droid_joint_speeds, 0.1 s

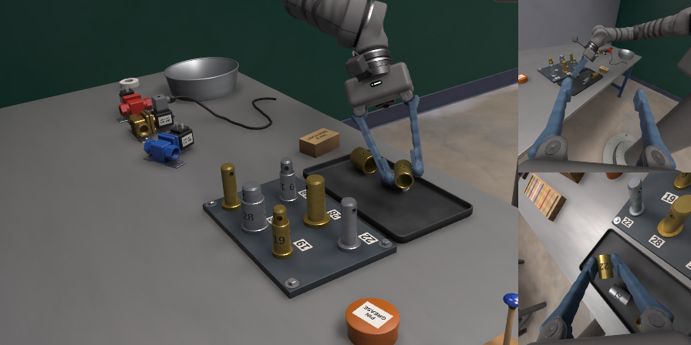R joints 54 56 -69 109 -131 58 21, 578 -186 70, 44 44 -79, 33 -89 -31, 27. L joints 13 37 -5 121 -98 90 -76, 412 108 243, 3 -97 -24, -100 -3 1, 124. Camera 1342 37 481, -75 -48 -45, -50 86 -8

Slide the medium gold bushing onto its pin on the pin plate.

[-0.11, 0.10, 0.22, -0.09, 0.24, -0.05, 0.41, 1.00, 0.00, 0.00, 0.00, 0.00, 0.00, 0.00, 0.00, 0.00]
